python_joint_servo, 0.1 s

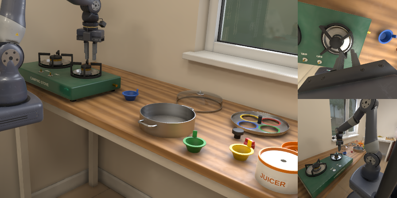R joints -2 20 97 0 63 -32, 441 18 1014, 0 0 -100, 56 -83 0, 23. Torso joints 508. Base. Camera -390 -1255 1350, 65 69 -33, 74 -67 5
arm.servo_j([-0.039, 0.342, 1.698, 0.006, 1.096, -0.559])
arm.gripper.move(0.023)
torso.move(0.508)
base.move(0.000, 0.000, 0.000)

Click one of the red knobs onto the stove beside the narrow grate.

arm.servo_j([-0.037, 0.342, 1.698, 0.008, 1.096, -0.562])
base.move(0.004, -0.038, 0.002)
